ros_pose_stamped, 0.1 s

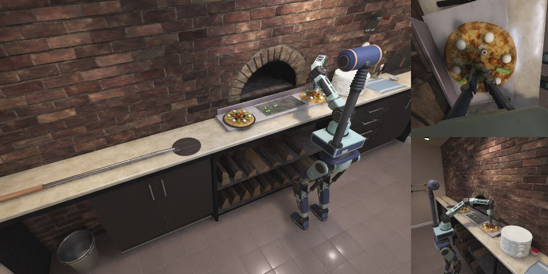R 567 -282 88, -1 0 -100, -100 -5 1, 14. Base. Camera -863 1353 1030, 75 -28 -60, -38 -92 -5
pose: {position: {x: 0.5668, y: -0.2825, z: 0.0876}, orientation: {x: 0.725, y: -0.688, z: -0.003, w: 0.004}}
gripper: {position: 0.0143}
base: {forward: 0.0000, left: 0.0000, turn_left: 0.000}

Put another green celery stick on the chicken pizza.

pose: {position: {x: 0.5653, y: -0.3331, z: 0.0796}, orientation: {x: 0.717, y: -0.697, z: -0.001, w: 0.003}}
gripper: {position: 0.0125}
base: {forward: 0.0000, left: 0.0001, turn_left: 0.000}
